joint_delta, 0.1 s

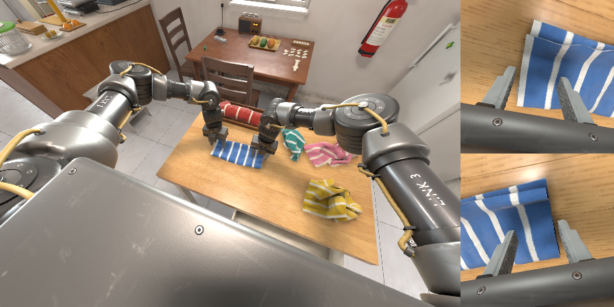R joints 85 -12 -124 62 -55 11 -14, 538 40 875, 0 5 -100, 6 -100 -5, 55. L joints 79 34 -105 89 -66 -7 -32, 524 258 875, 0 -5 -100, 6 -100 5, 57. Torso joints 837. Base. Camera 115 26 1519, 50 20 -84, 37 -93 0

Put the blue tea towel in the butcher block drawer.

R489490490477502508489500 L490497498490510495496500 B500500500
